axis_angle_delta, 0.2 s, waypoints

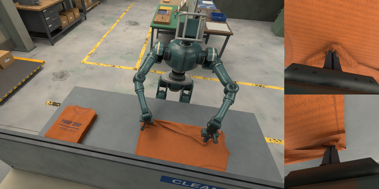R 485 -222 827, -45 0 -89, -1 -100 0, 4. L 576 245 835, 0 0 -100, -2 -100 0, 3. Base. Camera 1263 -160 1906, -71 -10 -70, -17 98 3

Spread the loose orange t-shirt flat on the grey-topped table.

right position: -0.5 0.0 0.4; rotation: 0.03 -1.00 0.02 0.8; gripper: 0.0
left position: -1.5 0.1 1.4; rotation: 0.00 1.00 0.00 0.5; gripper: 0.0
base: 0.0 0.0 0.0
